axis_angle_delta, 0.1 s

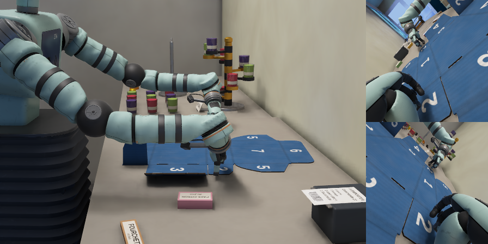R 607 -185 10, 4 20 -98, 21 96 21, 31, tips 13 10 91, 13 70 91, 5 37 63. L 607 188 10, 4 -20 -98, -20 96 -21, 31, tips 13 -9 91, 13 -70 91, 5 -37 63. Base. Camera 561 -1439 464, -4 97 -25, 100 4 -2

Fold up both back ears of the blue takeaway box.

right position: 0.0 0.3 -0.7; gripper: 3.1; thumb: 0.1 0.0 -0.1; middle: 0.0 0.0 0.0
left position: 0.0 -0.2 -0.7; thumb: 0.0 0.0 0.0; index: 0.0 0.0 0.0; middle: 0.0 0.0 0.0
base: 0.0 0.0 0.0
